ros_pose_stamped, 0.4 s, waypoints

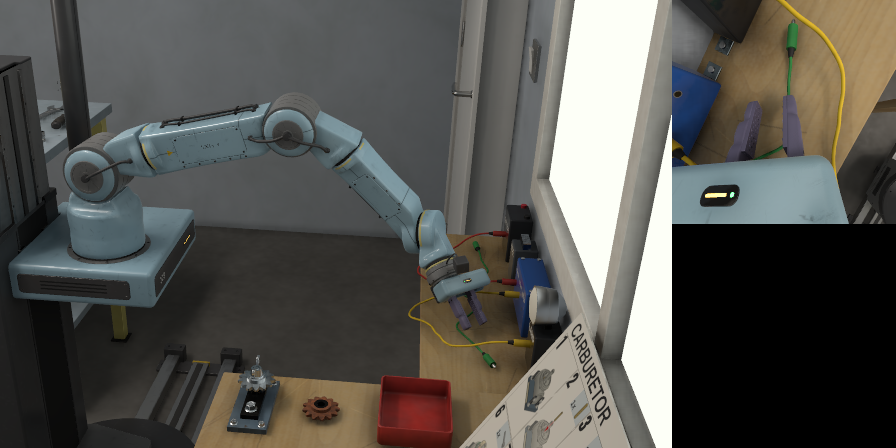R 792 -139 33, 46 -61 -64, -81 -59 -2, 26. Base. Camera 662 -1410 799, -8 91 -42, 99 10 2
pose: {position: {x: 0.7924, y: -0.1394, z: 0.0327}, orientation: {x: 0.805, y: -0.415, z: 0.380, w: 0.185}}
gripper: {position: 0.0261}
base: {forward: 0.0000, left: 0.0000, turn_left: 0.000}

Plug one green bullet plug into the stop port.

pose: {position: {x: 0.7992, y: -0.1548, z: 0.0381}, orientation: {x: 0.806, y: -0.416, z: 0.380, w: 0.185}}
